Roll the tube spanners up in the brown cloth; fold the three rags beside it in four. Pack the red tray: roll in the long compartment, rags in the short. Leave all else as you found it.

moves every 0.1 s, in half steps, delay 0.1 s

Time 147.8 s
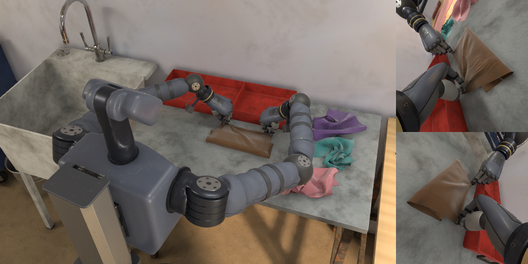C544 R554781544508598519408500539000t515540625i516554626m507544566r490542557l478541552e560733452 L510780562510597522408501539000t509457622i517449624m506455564r490458557l478458552e409737539

R507500496t500496500i500503499m499500506l501499504 L493500504t508510502i498491501
R506498499t500488500i499510499 L492500502t503512501i498489501l500500502
R504498499t500496500i500503499r500500502l500500502 L494500501t500505500i499495500m500500502
R502498500t500492500i499508500 L496500501t499505500i500495500l500500502
R503500497 L496500501l501500502
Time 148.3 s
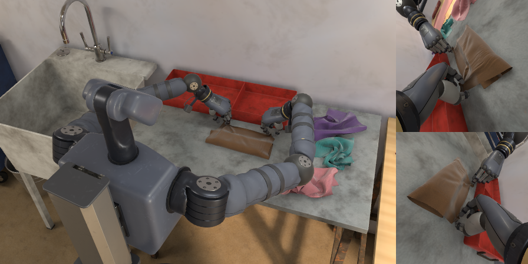C544 R556781543508598519408500539008t515531624i516563625m506544574r490540566l478540558e560733451 L508781562510597522408501539011t515472624i515435625m506456574r490460566l478461557e407737540

Rl500500501
R500500500
Rl501499501 Ll500500501
hold
R500496500t500498500i500502500 L500496500t500503500i500498500
R501482496498506500500e509486494 L496482501498496500500
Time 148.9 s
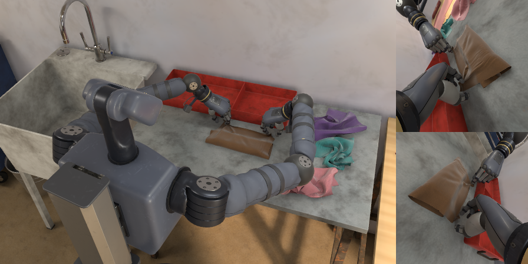C544 R556781543508598519408500539014t515527624i515567625m506544574r490540566l479539560e560733451 L508781563510597522408500539014t515473624i515433625m506456574r490460566l478461559e407737540

R504466493497512503500t500496500i500504500e515478486 L492466502497492503500t500504500i500496500
R507460488497514503500 L488460501497490503500
R507460486495516503500t500496500i499504500 L484460502496488501500t500503500i499496500
R507464486495520503500 L478464503494486501500
R505468486496522501500t501497500i500503500 L476468502494486501500t500503500i500497500
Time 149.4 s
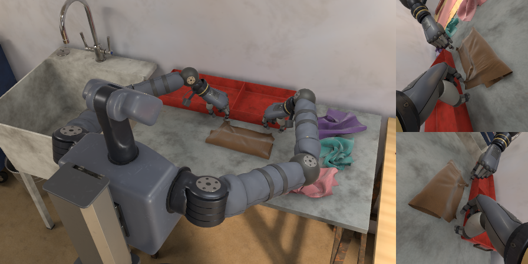C544 R558773541508598515412500548020t515523624i515571625m506544574r490540566l479539560e564729448 L505772563507598520405500532020t515478624i515429625m506456574r490460566l478461559e405733541

R504470483497524503500t500498500 L472466503494484501500
R504470481495526503500t500498500i500502500 L467466502494482501500t500503500i500498500
R505470478495526503500t500498500 L464468503494480501500t500502500
R503472479497526503500t500497500i500502500 L460472504494480501500t500502500i500498500e462480505
R503476477497528503500t500498500 L456474505494480501500
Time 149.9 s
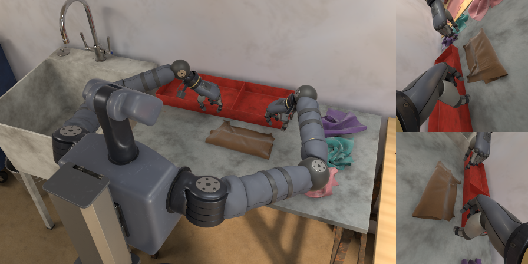C544 R559763535508599508428500569026t515519624i515575625m506544574r490540566l479539560e569725438 L496763564502599515401500514026t515481624i515425625m506456574r490460566l478461559e394728543

R500478475497528505500t500498500i500503500 L453476503496480501500t500502500i500497500
R500482475499528504500i500502500 L451480504496478501500t500502500i500498500
R499486478499528502500t500498500i500502500 L451484504494478501500t501503500i500498500
R497490478499526502500 L451488504496480501500t500502500
R497492478499524502500t500498500i500502500 L453492503496482499500t500502500i500498500
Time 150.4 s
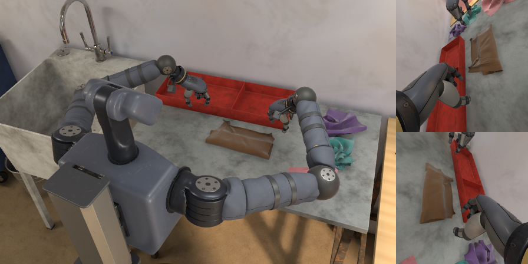C544 R559758528507600504449500586030t515516624i515578625m506544574r490540566l479539560e573723428 L482757565499599511400500493030t515484624i515422625m506456574r490460566l478461559e382726543

R497496478499522502500 L455494503496482499500
R498498482498520500500 L461496501498484500500
R500498490500512500500 L478498501500490500500
hold
L500502500
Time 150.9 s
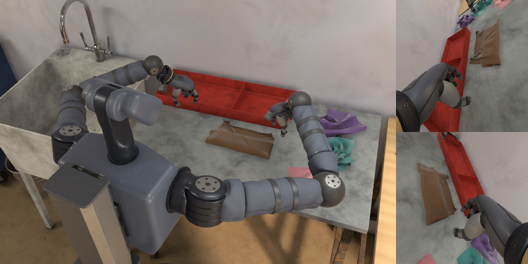C544 R558757524507600503464500593032t515515624i515579625m506544574r490540566l479539560e574722423 L473756565499600509402501480032t515485624i515421625m506456574r490460566l478461559e374726541

hold
hold
Lt500503501i500496501m500500504r500500501
Lt500511501i502487501m499497520r500501514l501502505
Lt500520500i504483500m498476542r499489539l501500526
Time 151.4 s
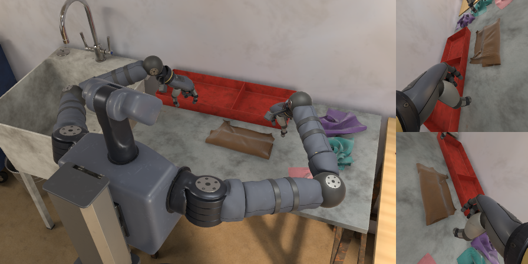C544 R558757524507600503464500593032t515515624i515579625m506544574r490540566l479539560e574722423 L473756565498600509402500480035t515487625i515418626m506457577r490460567l478461559e374726541

Lt500522498i505479498m498452544r496454553l497477546
Lt500516498i504486498m499443529r498436540l492441539
Lm500460509r499452517l492437516
Lm500480500r501475501l496462498
Lr500489498l500484494
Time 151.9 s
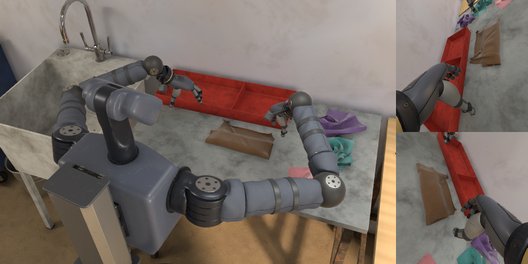C544 R558757524507600503464500593032t515515624i515579625m506544574r490540566l479539560e574722423 L473756565498600509402500480096t515512623i521395624m504396625r487400623l471401605e374726541

R501500498 L502500500t500501500r500493498
R510496491498502500500 L511500493498492500500
R519494485 L523500486498484500500
R526492479500504502500 L532502480498482500500
R529492476500504502500e506490472 L536502477498480499500
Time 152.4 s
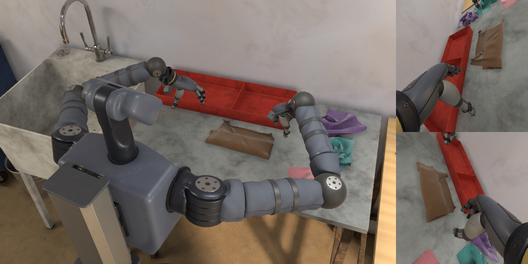C544 R562756521506600502465500594032t515515624i515579625m506544574r490540566l479539560e575721420 L477757563497600507404500471096t515513623i521395624m504394625r487393621l472396602e378726542

R531490474498504500500e506484472 L539502474498476499500
R533490474498504500500e504490474 L541504474498474500500
R532492472499504502500 L543506473500476498500
R536492471499504502500 L547508472500474498500
R536492471499504502500 L546510470498474499500e554502503
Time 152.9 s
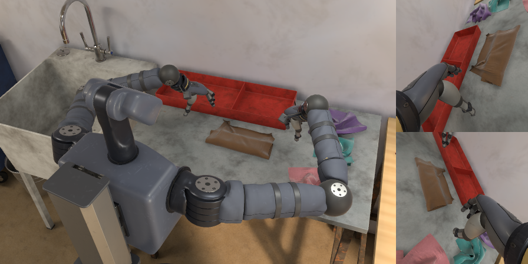C544 R571754513504600501469500595032t515515624i515579625m506544574r490540566l479539560e576719413 L489758555497600505414500449096t515512623i521395624m504394625r487393621l472396602e390728543

R536494471499506502500 L546510470498474499500
R536494469 L548510470498472499500
R538494468500504500500 L550510469498472499500
R536496469500506502500 L551512471500474498500
R534496471499506502500 L549514472500476498500
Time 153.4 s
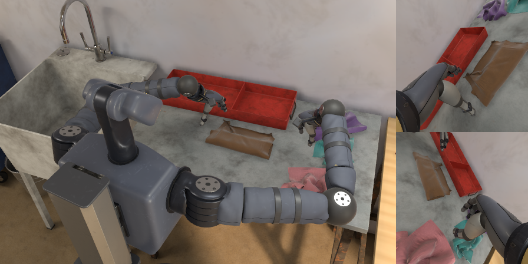C544 R581752505503600501474500596032t515515624i515579625m506544574r490540566l479539560e576718405 L503761547498600502430500428096t515512623i521395624m504394625r487393621l472396602e408729542

R534496471499504502500 L547516472498476499500
R533496474500504502500 L545516473498476500500
R533498474500506500500 L545516473500478500500e561502481
R529498474499504502500 L543516473500480498500e557500480
R527498475499504502500 L539516476500480498500
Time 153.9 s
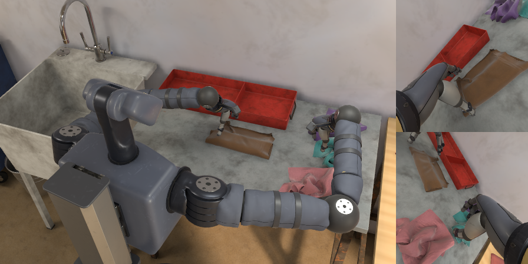C544 R590752497501600500478500598032t515515624i515579625m506544574r490540566l479539560e575717400 L515765539499600500448499415096t515512623i521395624m504394625r487393621l472396602e425731537

R523498478 L536518479500482498500
R522498480500504500500 L534516479500484498500
R519498483 L529512483500486500500
R510500491 L516506490
R503500497
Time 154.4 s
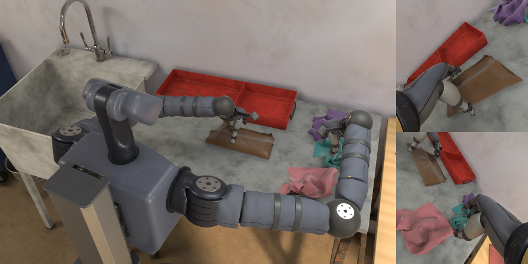C544 R595751492500600500480500598032t515515624i515579625m506544574r490540566l479539560e575716397 L523769534499600499459499409096t515512623i521395624m504394625r487393621l472396602e435732531

hold
hold
L500508500
L502518500
L502524500
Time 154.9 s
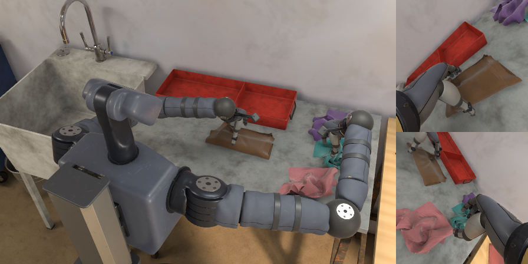C544 R595751492500600500480500598032t515515624i515579625m506544574r490540566l479539560e575716397 L523770534499600500459499409096t515512623i521395624m504394625r487393621l472396602e435733531

L500526498501500498500
L500528498
L500526500
L500528498
L501528498
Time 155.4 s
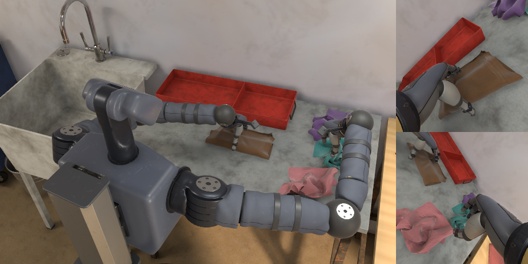C544 R595751492500600500480500598032t515515624i515579625m506544574r490540566l479539560e575716397 L524779534500600500459500409096t515512623i521395624m504394625r487393621l472396602e434738530

L500522500
L500518500
L500512500
hold
hold
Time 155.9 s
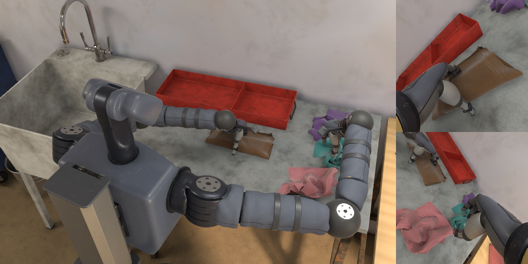C544 R595751492500600500480500598032t515515624i515579625m506544574r490540566l479539560e575716397 L524783534500600500459500409096t515512623i521395624m504394625r487393621l472396602e434740529

hold
Lt500496501i500501500m500502500r500503500l500501501
Lt500491503i500503501m500503501
Lt500496501i500504501m500501500r500505500l500503502
Lt500493502i500506502m500503501r500503500
Lt500499500i500504500m500503500r500503500
Lt500498500i500503500m500505500r500503500l500503501
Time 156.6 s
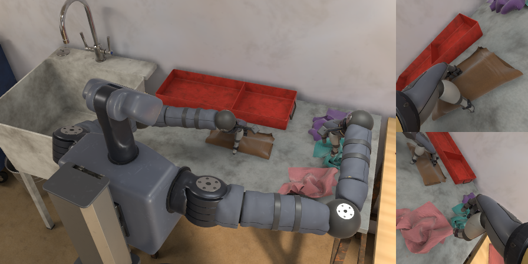C544 R595751492500600500480500598032t515515624i515579625m506544574r490540566l479539560e575716397 L524783534500600500459500409089t515504625i521401626m504397626r488399621l472399604e434740529

Lm500504500
Lt500498500i500501500m500501500r500505500l500504502
Lt500488501i500506501m500503500r500505500l500503502
Lt500498500i500501500m500501500
Lt500494501i500503501m500503500r500502500l501503501
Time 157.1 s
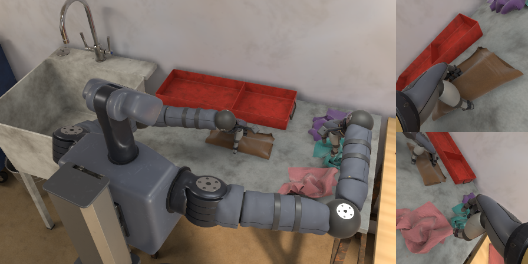C544 R595751492500600500480500598032t515515624i515579625m506544574r490540566l479539560e575716397 L524783534500600500459500409078t515497626i521406626m504402625r488405621l472404607e434740529

Lt500504499i500498499m500501500
Lt500493500i500503500m500503500r500502500
Lt501485500i500507501m500504500
Lt501479500i500511501m500507500r500502500l500501501
Lt501481499i500510500m500507500r500503500l500502501
Lt501483498i500511500l500503501
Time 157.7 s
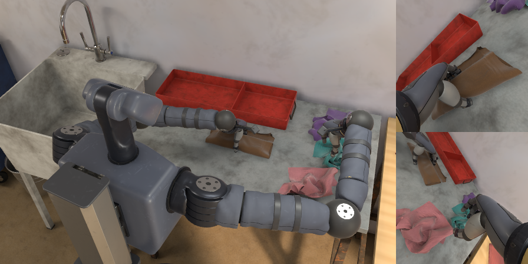C544 R595751492500600500480500598032t515515624i515579625m506544574r490540566l479539560e575716397 L524783534500600500459500409070t515492626i521407626m504407625r488407621l473406607e434740529

Lt501482498i500511500r500504500
Lt501481498i500512500m500506500r500505500l500503501
Lt501481498i500513500m500508500r500506500l500503501
Lt500480497i500514499m500508499r500507500l500503501
Lm500508499l500503500
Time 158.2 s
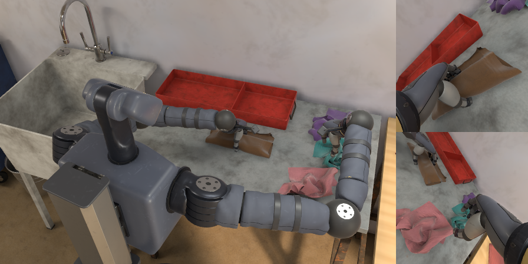C544 R595751492500600500480500598032t515515624i515579625m506544574r490540566l479539560e575716397 L524783534500600500459500409062t516488625i521412626m504411626r488410621l473411609e434740529

Lt500481497i500514499m500508499l500507500
Lt500487498i500510500l500509500
Lt499492499m500505500r500502500l500503501
Lt500498500i500506500m500504501l500501500
Lt499500500m500503500
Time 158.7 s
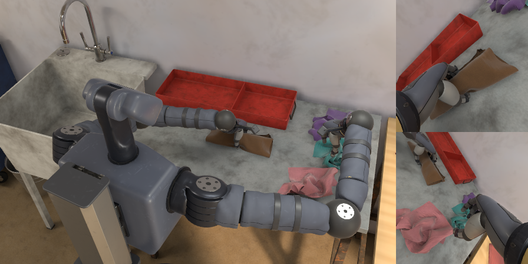C544 R595751492500600500480500598032t515515624i515579625m506544574r490540566l479539560e575716397 L524783534501600500459501409042t516477624i521420625m504420625r488415621l473417609e434740529

Lt500501500i500505500l500499500
Ll499500500
Li500503500
Lt500499500i500502500m500501500l500499500
Lt500499500l501500500
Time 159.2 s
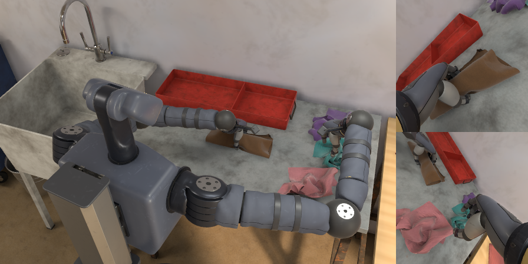C544 R595751492500600500480500598032t515515624i515579625m506544574r490540566l479539560e575716397 L524783534501600500459500409044t515481624i521422626m504422625r488416621l472416609e434740529

Lt500495499i500504499m500502500r500501500
Lt501487498i499508499m500504500r500502500l500501500
Lt502479495i499513498m500507499r500503500
Lt502478495r500503500l499501500
Li500514498m500508498r500503500
Lr500503500
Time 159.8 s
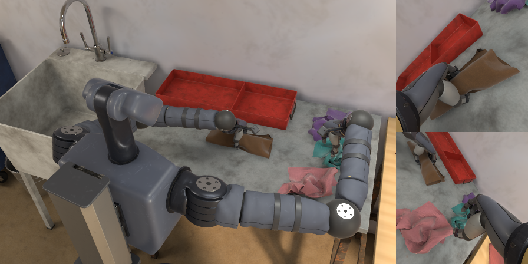C544 R595751492500600500480500598032t515515624i515579625m506544574r490540566l479539560e575716397 L524783534500600500459500409040t516477623i521422625m504422625r488419621l472418609e434740529

Ll500501500
Lr500503500
Lt501481495
Lr500503500l500501500
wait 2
Ll500501500
hold
L500496498l500501500
Ll500501500
Li499514497
Lm500508498r500503500l500501500
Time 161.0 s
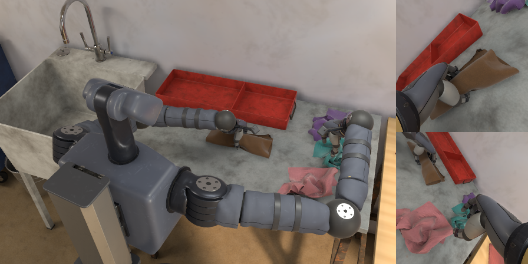C544 R595751492500600500480500598032t515515624i515579625m506544574r490540566l479539560e575716397 L524783534500600500459500409039t516476623i521423626m504422625r488422621l473420609e434740529

hold
Ll500501500
L498492500i500514498l500501500e501490504
L498486500
L498480500l500501500
L498476499m500508498r500503500
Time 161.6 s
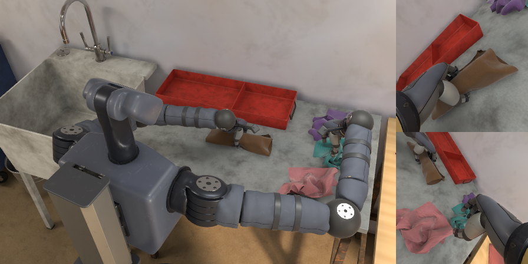C544 R595751492500600500480500598032t515515624i515579625m506544574r490540566l479539560e575716397 L524781534500600500459500409038t516476623i521423626m504423625r488424622l473421609e434738529

L498468499t501481495l500501500
L498466499r500503500
L496468501t501481495i499512498m500504500l500502500
L494470501498500500500t501480495m500504500r500503499
L492468500r500503499
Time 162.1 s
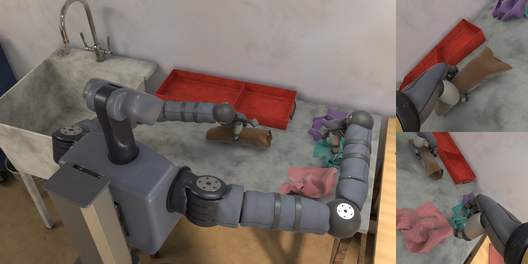C544 R595751492500600500480500598032t515515624i515579625m506544574r490540566l479539560e575716397 L523774534500600499459500409031t516475624i521428625m504430624r488426622l472422609e434735531

L492468500499502502500t501479494i500512498m500504499l500502500
L492470500497504503500
L490472500497502503500
L490474500497502503500i500512498l500502500
L490476500
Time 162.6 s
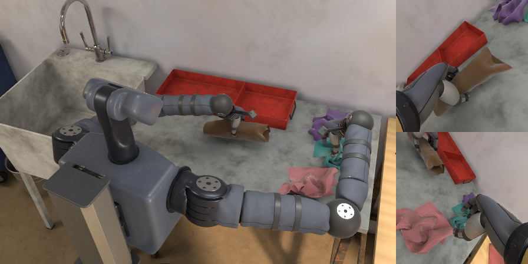C544 R595751492500600500480500598032t515515624i515579625m506544574r490540566l479539560e575716397 L521767534498600497457496410031t516475624i521428625m504431624r488427621l472422609e433732532

L492480500498502500500e496486507
Lt501478494e497490505
hold
hold
Lm500504499
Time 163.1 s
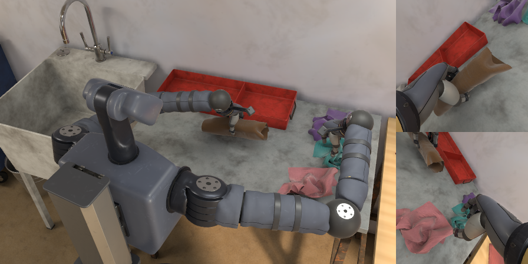C544 R595751492500600500480500598032t515515624i515579625m506544574r490540566l479539560e575716397 L520765534498600496457495410031t516475624i521429625m504431624r488427621l472422609e432731533

hold
hold
hold
Li499512498
hold
hold
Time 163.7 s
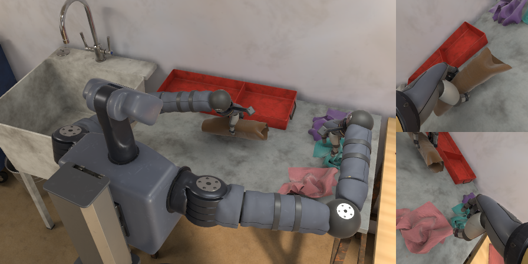C544 R595751492500600500480500598032t515515624i515579625m506544574r490540566l479539560e575716397 L520765534498600496457495410030t516476624i521429625m504432624r488427621l472422609e432731533

hold
L486496503500504500500l500502500
L473494509500508500500
R498498500 L464494515500512500500r500502500
L463494515500514500500l500503500
L462494513500514500500
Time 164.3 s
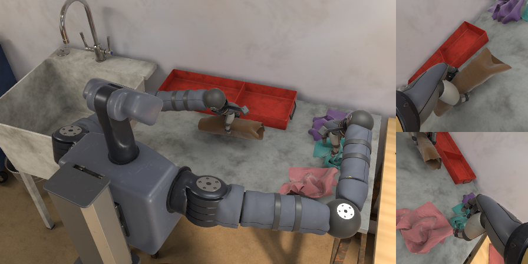C544 R595751492500600500480500598032t515515624i515579625m506544574r490540566l479539560e575716397 L514764536498600496451495413030t516476624i520429625m504432624r488427621l472423609e424732537

L462494513500514500500r500503500
L460494514500514500500
L456492515500516500500e446494515
L454494515500518500500r500503499e442494514
L453494518500518502500e441496512
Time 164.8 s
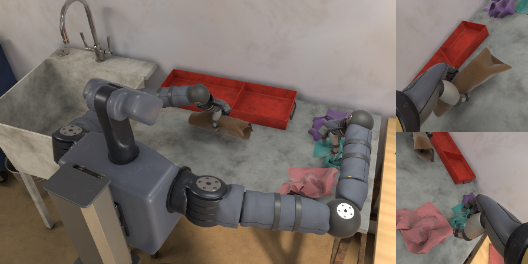C544 R595751492500600500480500598032t515515624i515579625m506544574r490540566l479539560e575716397 L503764541497600496438495421030t516476624i520429625m504432624r488428622l472423609e410732541

L452494516500518502500e440500508
L452494516500518500500e436494507
L448496517500520500500
L447494519500520500500t501477493
L447494519500520500500
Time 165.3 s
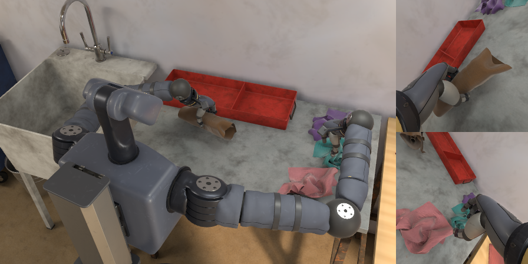C544 R595751492500600500480500598032t515515624i515579625m506544574r490540566l479539560e575716397 L491764545496600497426495432030t516476624i520430625m504433624r488428621l472423609e396731542

L447496517500522500500
L447496517500522500500r500502500
L447496517501522498500i500511498m500502500
L445496518501524498500
L444496516500524500500r500502500
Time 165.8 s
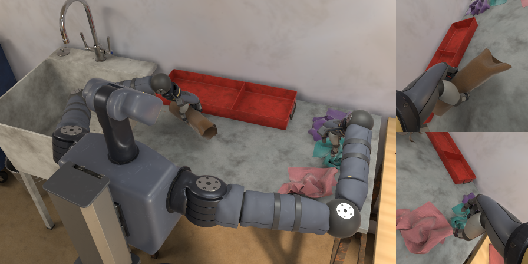C544 R595751492500600500480500598032t515515624i515579625m506544574r490540566l479539560e575716397 L474763551497600498413496451026t517473624i520431624m504434624r488431621l472423609e374730540

L444496516500524500500t500478494
L444496516500524500500m500502499r500502500
L442496516500524500500r500502500
L444498516500524498500i500511498r500503500
L444498514500526498500t500479493m500502500
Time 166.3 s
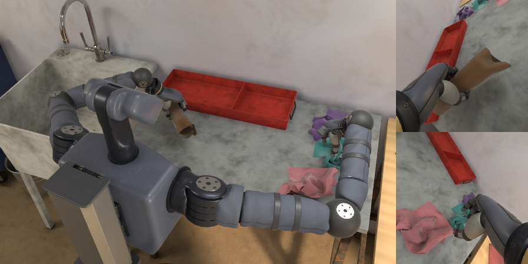C544 R595751492500600500480500598032t515515624i515579625m506544574r490540566l479539560e575716397 L460763555497600499405496471023t517472624i520433624m504435624r487432621l472423609e361728536

L444498514501526498500r500503499
L446498513501524498500r500503499e460484479
L446500513500524500500
L448500513500526500500t500478493l500503500
L449500510500526498500
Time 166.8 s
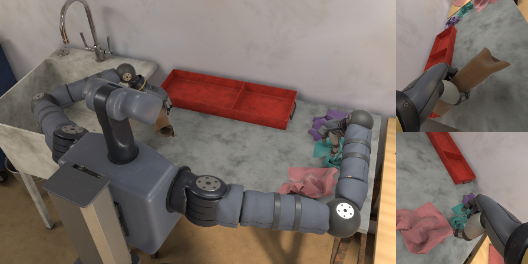C544 R595751492500600500480500598032t515515624i515579625m506544574r490540566l479539560e575716397 L444764560499600500400499496022t517472624i520433624m504436624r487433621l472424609e348725529

L449500512500524498500
L451500512502522500500i500511498m500502500
L455502509500520500500
L457502510500520500500
L459502510500520500500
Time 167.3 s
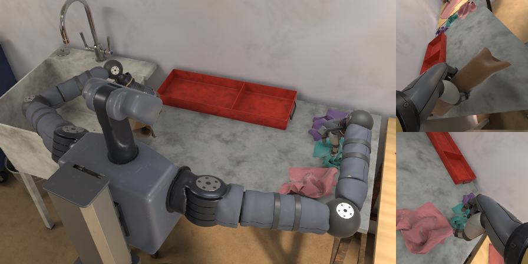C544 R595751492500600500480500598032t515515624i515579625m506544574r490540566l479539560e575716397 L430765563500600500402500518022t517472624i520433625m504437624r487434621l472424609e343724525

L461502509500518500500
L465504508500516500500
L467508508500516500500
L471512507500516502500
L475512506500512502500
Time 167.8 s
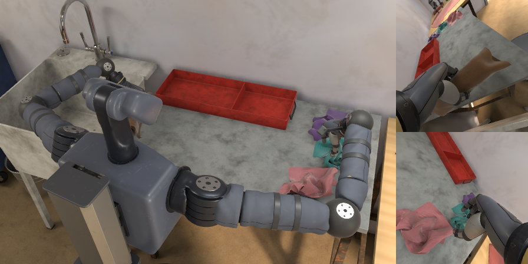C544 R595751492500600500480500598032t515515624i515579625m506544574r490540566l479539560e575716397 L420768566500600500406500534022t517472624i520434625m504437624r487434621l472424609e342724524

L486506501500508500500
hold
L500496498
hold
hold
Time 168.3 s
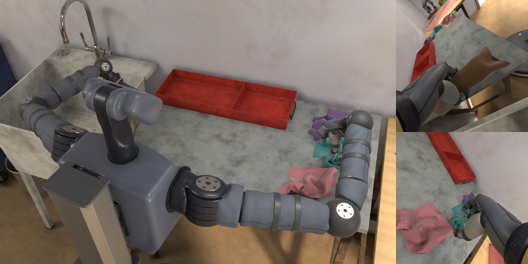C544 R595751492500600500480500598032t515515624i515579625m506544574r490540566l479539560e575716397 L418770567500600500408500539022t517472624i520434625m504437624r487434621l472424609e342724524

hold
hold
hold
hold
hold
